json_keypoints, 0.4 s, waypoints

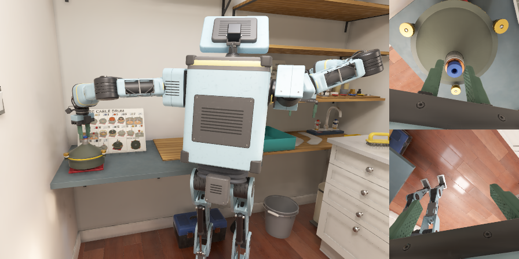R 326 -348 1117, 0 0 -100, 0 -100 0, 110. L -93 761 979, 0 0 -100, 99 -14 0, 34. Base. Camera -1109 -191 1359, 92 30 -25, 31 -95 3
{"right": {"points": [325.9, -348.3, 1237.2, 325.9, -283.4, 1117.1, 325.8, -413.4, 1117.2]}, "left": {"points": [-93.5, 760.7, 1099.2, -66.4, 757.0, 979.3, -119.7, 764.3, 979.1]}, "base": [0.0, 0.0, 0.000]}

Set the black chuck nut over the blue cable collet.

{"right": {"points": [325.9, -348.4, 1237.4, 325.9, -283.5, 1117.4, 325.9, -413.5, 1117.5]}, "left": {"points": [-82.5, 748.8, 1127.1, -45.0, 743.7, 1007.3, -119.2, 753.8, 1007.0]}, "base": [0.1, -0.1, 0.000]}
